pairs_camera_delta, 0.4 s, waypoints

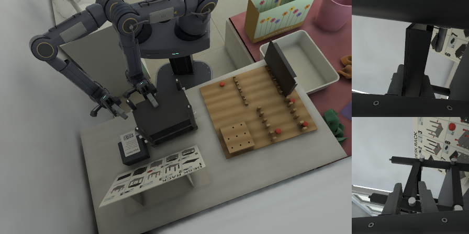R -239 -11 1021, 70 46 -54, 24 56 79, 26. L -85 -48 979, 50 67 -55, 24 50 83, 18. Base. Camera 1092, -17 -34 -93

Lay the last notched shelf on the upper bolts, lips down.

R: position x=+0 y=+0 z=+0 rotation rx=+0.0 ry=-0.1 rz=+0.0 | L: position x=+2 y=+5 z=+17 rotation rx=-1.7 ry=+0.7 rz=+0.0 grip=+12
